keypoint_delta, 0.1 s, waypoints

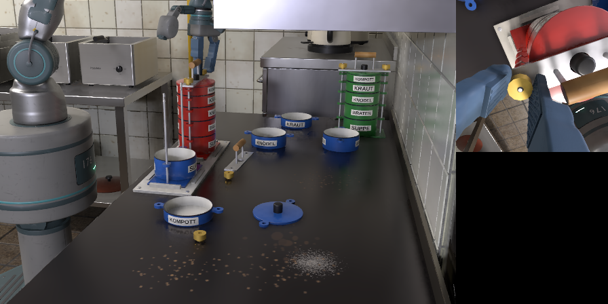R -85 267 1566, -5 100 -4, -75 -7 -66, 24. Base. Camera 505, 0 32 95, 100 0 0

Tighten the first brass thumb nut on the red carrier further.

R499498502496500482494501539 B500501500
